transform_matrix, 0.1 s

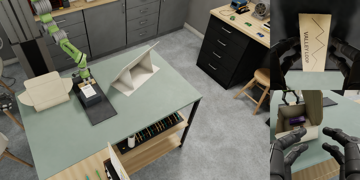R 597 -235 995, 30 89 -34, 95 -31 0, 30, tips 19 -23 147, 18 23 147, -18 23 147, -18 -23 146. L 570 286 887, -1 0 -100, -100 -1 1, 61, tips 19 39 146, 18 -38 146, -18 -39 146, -18 39 146. Base. Camera 1736 39 2075, -57 34 -75, 50 86 1
right matrix: 0.109 0.949 0.295 0.597 0.323 -0.315 0.893 -0.235 0.940 -0.002 -0.341 0.995; gripper: 0.030; thumb: 0.019 -0.023 0.147; index: 0.018 0.023 0.147; middle: -0.018 0.023 0.147; ring: -0.018 -0.023 0.146
left matrix: 0.014 -1.000 -0.006 0.570 -1.000 -0.014 -0.001 0.286 0.001 0.006 -1.000 0.887; gripper: 0.061; thumb: 0.019 0.039 0.146; index: 0.018 -0.038 0.146; middle: -0.018 -0.039 0.146; ring: -0.018 0.039 0.146
base: 0.000 0.000 0.000

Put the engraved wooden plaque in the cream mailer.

right matrix: 0.109 0.949 0.295 0.596 0.323 -0.315 0.893 -0.235 0.940 -0.002 -0.341 0.996; index: 0.018 0.022 0.147
left matrix: 0.013 -1.000 -0.004 0.570 -1.000 -0.013 0.000 0.286 0.000 0.004 -1.000 0.884; thumb: 0.019 0.039 0.147; index: 0.018 -0.039 0.146
